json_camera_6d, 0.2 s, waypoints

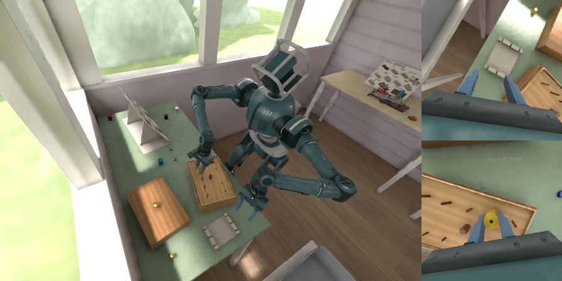R -62 160 1057, -21 80 57, -74 -51 44, 29. L 145 316 824, -33 84 43, -75 -51 42, 56. Base. Camera 949, 8 -71 -70
{"right": {"position": [-0.062, 0.160, 1.057], "rotation": [-0.642, 0.326, -0.694, -0.738, -0.510, 0.443], "gripper": 0.029}, "left": {"position": [0.145, 0.316, 0.824], "rotation": [-0.574, 0.182, -0.799, -0.749, -0.512, 0.421], "gripper": 0.056}, "base": [0.000, 0.000, 0.000]}

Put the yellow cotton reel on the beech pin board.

{"right": {"position": [-0.062, 0.160, 1.057], "rotation": [-0.642, 0.326, -0.694, -0.737, -0.509, 0.444], "gripper": 0.044}, "left": {"position": [0.145, 0.316, 0.824], "rotation": [-0.574, 0.181, -0.799, -0.748, -0.512, 0.421], "gripper": 0.056}, "base": [0.000, 0.000, 0.000]}
